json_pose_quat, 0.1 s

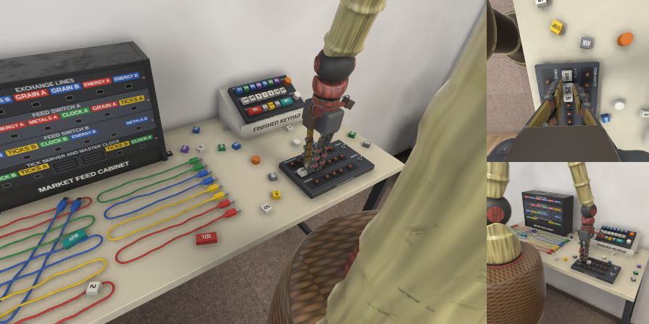R 463 -98 61, -1 0 -100, 97 24 -1, 21. Base. Camera -57 274 570, 72 -24 -65, -29 -96 3
{"arm": {"position": [0.463, -0.098, 0.061], "rotation": [0.003, -0.617, -0.787, 0.002], "gripper": 0.021}, "base": [0.000, 0.000, 0.000]}

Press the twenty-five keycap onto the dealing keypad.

{"arm": {"position": [0.462, -0.098, 0.053], "gripper": 0.016}}
